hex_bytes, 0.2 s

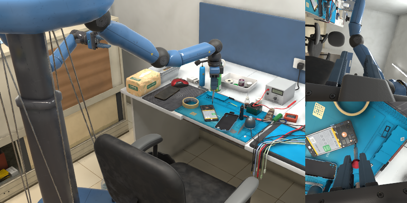R 284 899 1753, 1 100 -1, 10 0 100, 16. L -272 677 1884, 86 1 -52, 0 -100 -1, 35. Base. Camera 1774, -2 49 87, 100 4 0

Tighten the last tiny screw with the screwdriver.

7F27EC800801811D16FEB800800800800800800A1D800800800
